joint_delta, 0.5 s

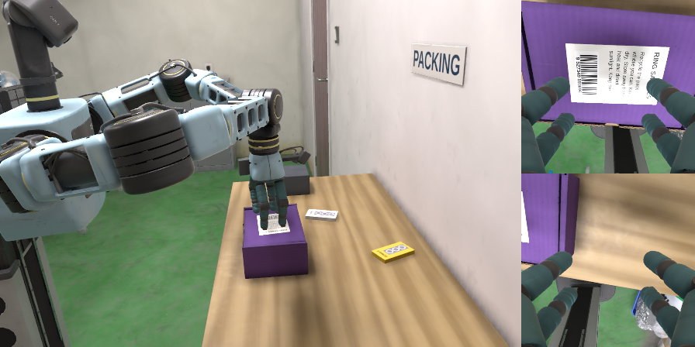R joints 108 44 -101 101 -77 89 -34, 475 -172 198, 0 0 -100, -1 -100 0, 60, tips 19 -38 131, 19 38 131, -19 39 131, -19 -38 131. L joints 110 9 -118 76 -64 72 -39, 515 18 141, 1 0 -100, -12 -99 0, 65, tips 19 40 131, 19 -41 131, -19 -40 131, -19 40 131. Torso joints 651. Base. Camera 322 -915 548, 18 93 -33, 97 -21 -7

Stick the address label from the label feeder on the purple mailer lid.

R500500500499500500499501t500500500i500500500m500500500r500500500 L661731491828509520572501t500501501i500501500m500500500r500500500 B500500500
